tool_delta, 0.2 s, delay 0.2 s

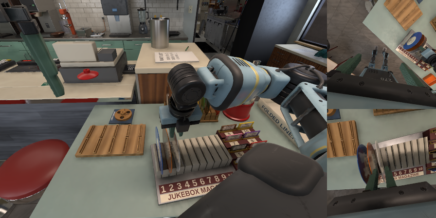R 43 352 316, -3 98 20, 98 0 18, 20. L -192 89 130, 0 100 0, 85 0 53, 110. Base. Head -32 38. Camera 554, 0 62 79, 100 0 0

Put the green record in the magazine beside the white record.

R563545484499500503500 L500500500 B500500500
